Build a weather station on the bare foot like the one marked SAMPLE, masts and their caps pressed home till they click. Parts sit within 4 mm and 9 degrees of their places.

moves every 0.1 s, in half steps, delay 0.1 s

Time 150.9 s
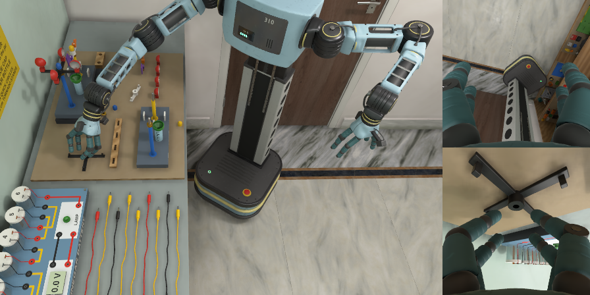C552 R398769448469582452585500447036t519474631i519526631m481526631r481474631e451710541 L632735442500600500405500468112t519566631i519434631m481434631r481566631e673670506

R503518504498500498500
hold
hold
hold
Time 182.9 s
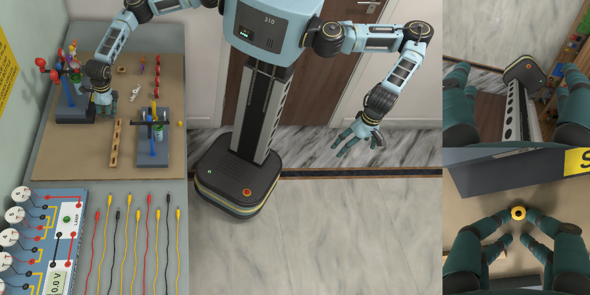C552 R411776502501600500511499599016t519487632i519519632m481512631r481488631e439701570 L632735442500600500405500468112t519566631i519434631m481434631r481566631e673670506

Rm500495500r500505500
Ri500499500m500495500r500505500
Rt500501500i500498500m500499500r500501500
Rt500504499i500492498m500495498r500505498
Rt500505498i500490497m500493496r500507496
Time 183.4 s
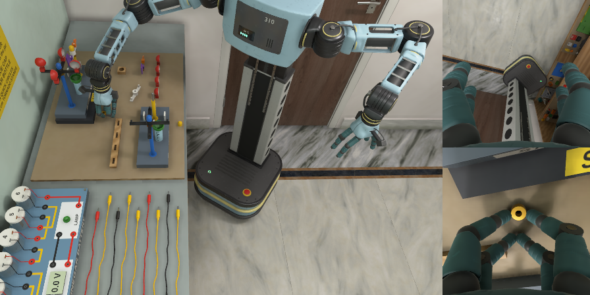C552 R411776502501600500511500599017t519487631i519520631m481507631r481493631e439701570 L632735442500600500405500468112t519566631i519434631m481434631r481566631e673670506

Rt500506498i500489497m500492496r500508496
hold
R500500502
R500496502
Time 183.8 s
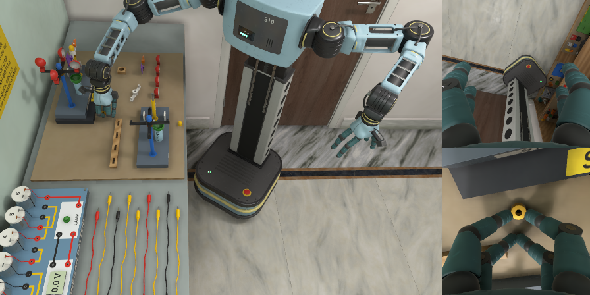C552 R411776502501600500511500599014t519488630i519518631m481506630r481494630e439701570 L632735442500600500405500468112t519566631i519434631m481434631r481566631e673670506

R500492502
R500484502t500504499i500493498m500495498r500506498
R504476501498504500500t500503499i500496499m500497499r500503499
R514460498498512500500
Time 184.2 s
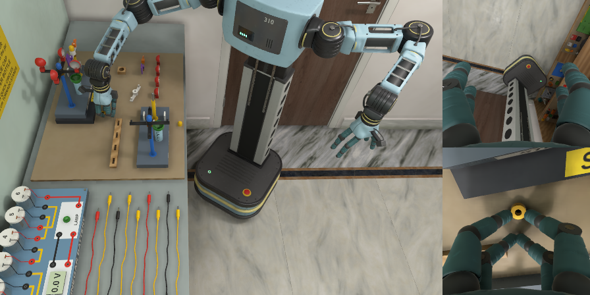C552 R411775502502600500511500599014t519488631i519518631m481506630r481494630e439701570 L632735442500600500405500468112t519566631i519434631m481434631r481566631e673670506

R531440494500522500500
R551420489500532500500r500504498
R571408486500538500500
R585404484500544498500
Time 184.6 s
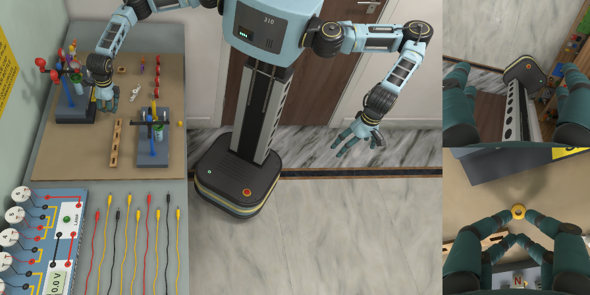C552 R415767501501600499521500598014t519488631i519518631m481507631r481494631e438698573 L632735442500600500405500468112t519566631i519434631m481434631r481566631e673670506

R593404483500546498500i500494498m500495498r500505498
R595406483502546498500t500504499i500493498r500506498
R597406483502546498500t500505498i500492497m500494497r500506497
R596406481502546498500i500491497m500493497r500507497
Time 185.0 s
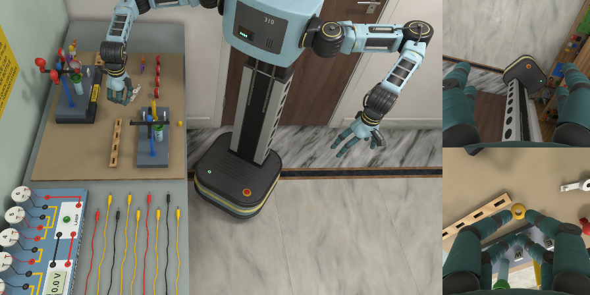C552 R429751498501600499545501589014t519488631i519518631m481506631r481494631e437694575 L632735442500600500405500468112t519566631i519434631m481434631r481566631e673670506

R594406481502546498500
R591408484502544500500t500505498
R589414484502542500500m500493497
R581424487500538500500
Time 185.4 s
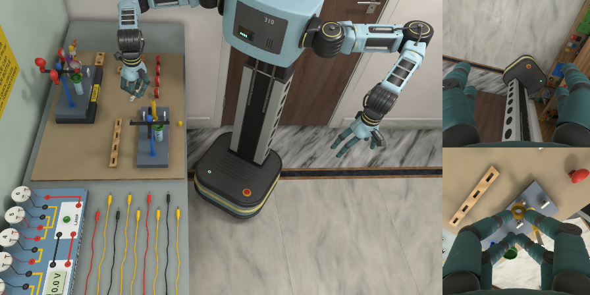C552 R445735494501600499567500574013t519488631i519518631m481506631r481494631e437692570 L632735442500600500405500468112t519566631i519434631m481434631r481566631e673670506

R573440488500534498500
R557468492500526498500e502484467
R538498495502518498500e500488484
R518516500
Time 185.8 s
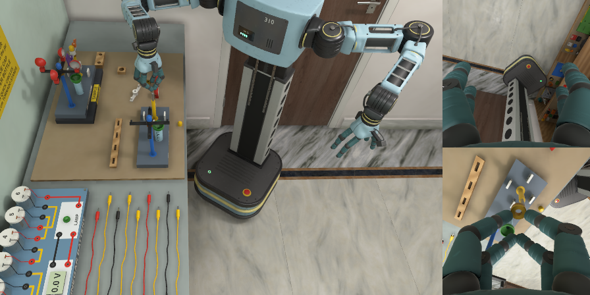C552 R457725492500600499581501559013t519488631i519518631m481506631r481494631e437690564 L632735442500600500405500468112t519566631i519434631m481434631r481566631e673670506

Rt500503499i500494498m500495498r500505498
Ri500495498m500496498r500504498
hold
R500500502i500495499
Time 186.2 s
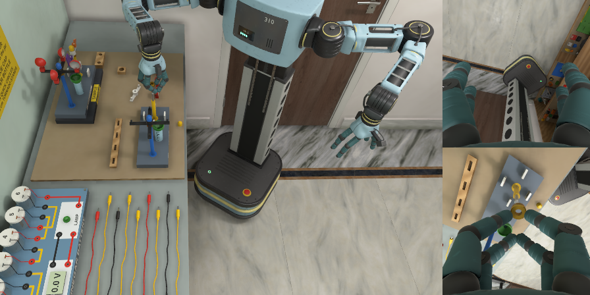C552 R460727492501600499583500556014t519488631i519518631m481506631r481494631e437690563 L632735442500600500405500468112t519566631i519434631m481434631r481566631e673670506

hold
R500502502
R498518500498500500500
R498536500498500502500
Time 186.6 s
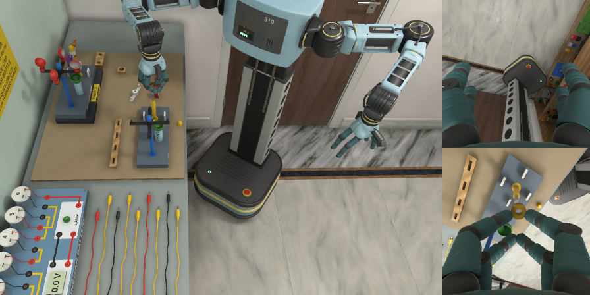C552 R460727492501600499583500556014t519488631i519518631m481506630r481494630e437690563 L632735442500600500405500468112t519566631i519434631m481434631r481566631e673670506

R498546500
R500544500498500502500
R500532500498500502500
R500520502
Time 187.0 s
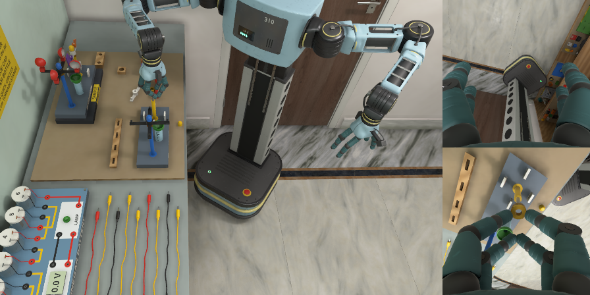C552 R459734491500600499583501556014t519488631i519518631m481506630r481494630e437692564 L632735442500600500405500468112t519566631i519434631m481434631r481566631e673670506

R500512502
R501508504
hold
hold
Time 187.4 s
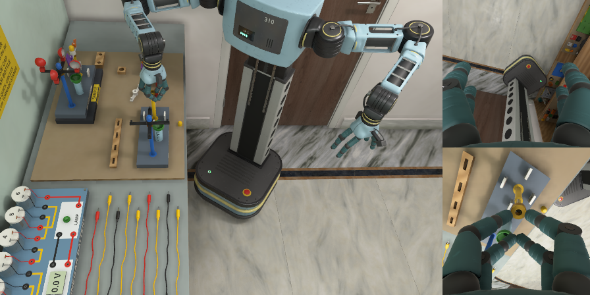C552 R459737491499600498583502556014t519488631i519518631m481506630r481494630e437693564 L632735442500600500405500468112t519566631i519434631m481434631r481566631e673670506

hold
hold
R500512502
R500524502
R500536502
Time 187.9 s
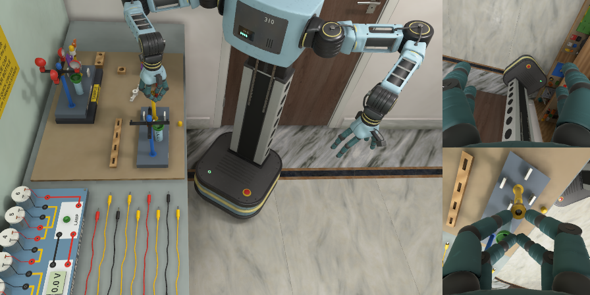C552 R459737491499600498583502556014t519488631i519518631m481506630r481494630e437693564 L632735442500600500405500468112t519566631i519434631m481434631r481566631e673670506

R498540502
R500534502
R500528502
hold
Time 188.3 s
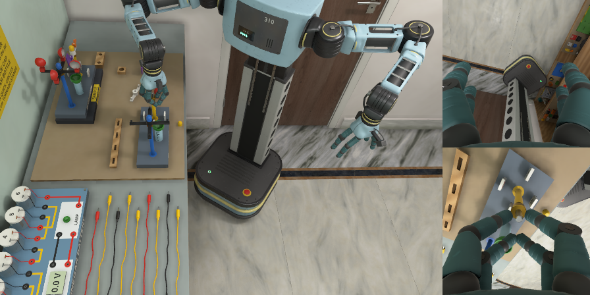C552 R459744491499600498583501556014t519488631i519518631m481506630r481494630e438695565 L632735442500600500405500468112t519566631i519434631m481434631r481566631e673670506

hold
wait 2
Rt500501499i500497499m500498499r500502499
Rt500501500i500501500m500500501r500499500
Rt500498500i500502500m500502500r500498500
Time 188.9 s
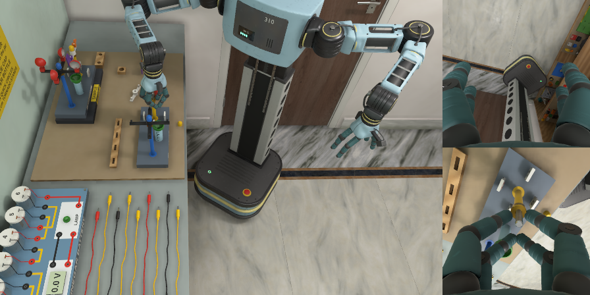C552 R459746491499600498583502556015t519488631i519518631m481507631r481493631e438696565 L632735442500600500405500468112t519566631i519434631m481434631r481566631e673670506

Rt500496500i500504500m500504500r500496500
Rt500489500i500510500m500514500r500486500
Rt500488500i500510500m500517500r500483500
Ri500504500
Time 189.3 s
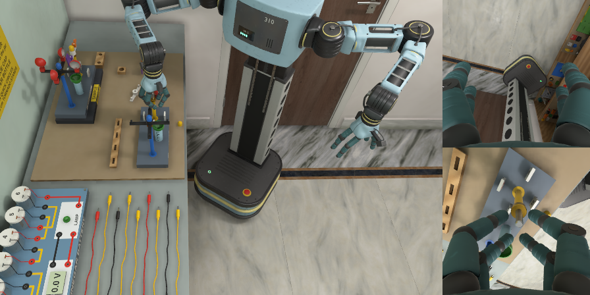C552 R459746491499600498583502556029t519480631i519525632m481515631r481485631e438696565 L632735442500600500405500468112t519566631i519434631m481434631r481566631e673670506

Ri500499500m500508500r500492500
hold
hold
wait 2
R501488504
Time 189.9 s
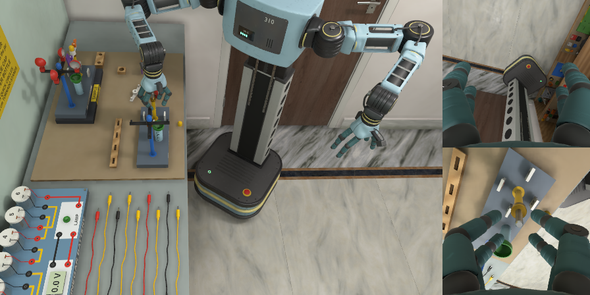C552 R459746491499600498583502556036t519474631i519526632m481525631r481474631e438696565 L632735442500600500405500468112t519566631i519434631m481434631r481566631e673670506

R501466504
R500448502
R500440502
R500450502
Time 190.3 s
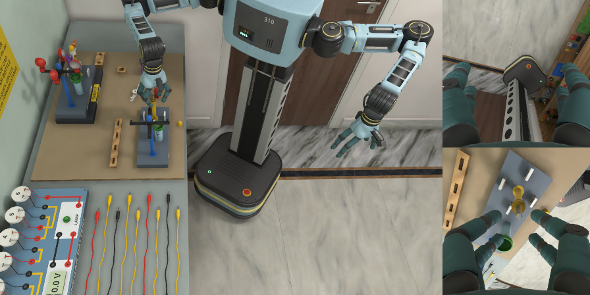C552 R459740491499600498583502556036t519474631i519526632m481525631r481474631e437694565 L632735442500600500405500468112t519566631i519434631m481434631r481566631e673670506

hold
hold
hold
hold
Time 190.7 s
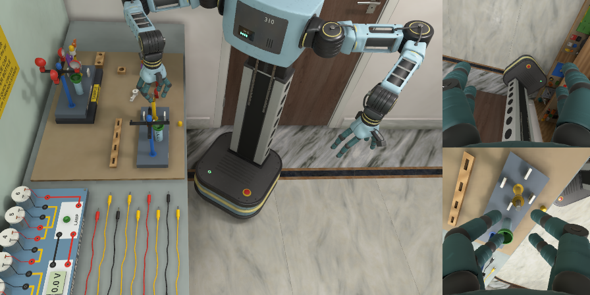C552 R459735491499600498583502556036t519474631i519526632m481525631r481474631e437692564 L632735442500600500405500468112t519566631i519434631m481434631r481566631e673670506

R500498502
R500490502e500490498 L500492502
R500478502e500476500 L500478502e500482500
R498462502e500460500 L500462502e500464500
R499448504e500448500 L501446504e500452500
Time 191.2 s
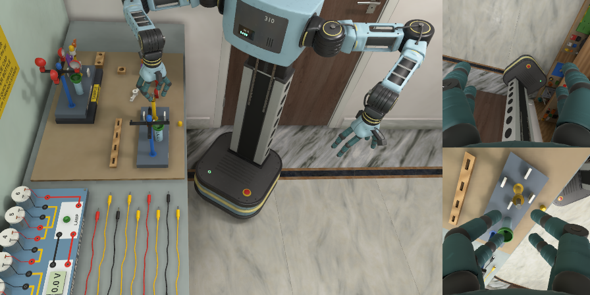C552 R459733491499600498583502556036t519474631i519526632m481525631r481474631e437691564 L632733442500600500405500468112t519566631i519434631m481434631r481566631e673669506

R501434504e500440498 L501434504e500444500
R501430504e500438498 L501428504e500442500
R500436502e500440498 L500434502e500440498
R500440502e500442498 L500438502e500442498
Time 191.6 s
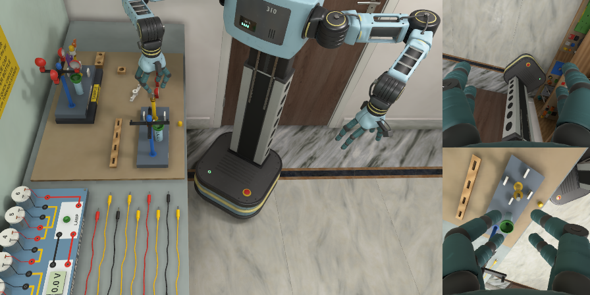C552 R459722491499600498583502556036t519474631i519526632m481525631r481474631e437682564 L632722442500600500405500468112t519566631i519434631m481434631r481566631e673660506

R500444502e500444498 L498444502e500444498
R500446502e500446498 L498446502e500446498
R500448502e500448500 L500448502e500448498
R500446502e500448500 L500446502e500446498
